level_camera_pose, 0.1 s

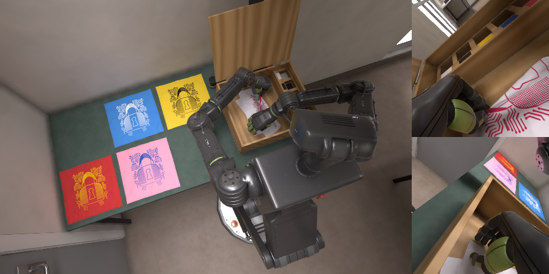R 211 1149 423, -1 100 0, -93 -1 -36, 22, tips 15 29 124, 21 66 126, 4 65 126, -13 66 122, -28 68 109. L 238 1166 626, 0 100 0, -94 0 -33, 0, tips 15 -40 122, 22 -49 125, 3 -44 124, -12 -47 122, -28 -49 110. Base. Camera 1194, -3 95 32, 100 3 0
R553787356499600500407499464022t500500500i500500500m500500500r500500500l500500500 L560791406500600500406500467000t500500500i500500500m500500500r500500500l500500500 B500500500

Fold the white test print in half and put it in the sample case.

R553790356499600500407499464022i500500499 Lt504471485i497516491m502506496l500499500
